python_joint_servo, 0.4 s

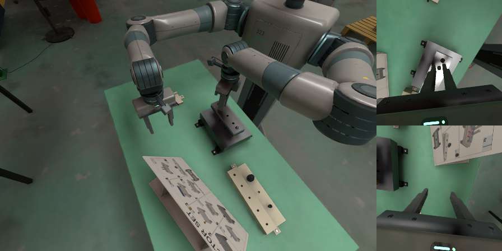R joints 92 27 -80 88 -89 101 -7, 658 -130 183, 0 0 -100, 93 -36 0, 72. L joints 107 12 -97 126 -79 78 -146, 389 -24 149, 0 0 -100, -98 -20 0, 21. Torso joints 691. Base. Camera 843 190 741, -39 -37 -84, -67 74 -1
right.servo_j([1.612, 0.468, -1.395, 1.538, -1.546, 1.765, -0.124])
right.gripper.move(0.072)
left.servo_j([1.862, 0.202, -1.694, 2.202, -1.375, 1.355, -2.553])
left.gripper.move(0.021)
torso.move(0.691)
base.move(0.000, 0.000, 0.000)

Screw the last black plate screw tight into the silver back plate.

right.servo_j([1.611, 0.468, -1.395, 1.538, -1.547, 1.764, -0.123])
left.servo_j([1.938, 0.319, -1.698, 2.211, -1.292, 1.361, -2.251])
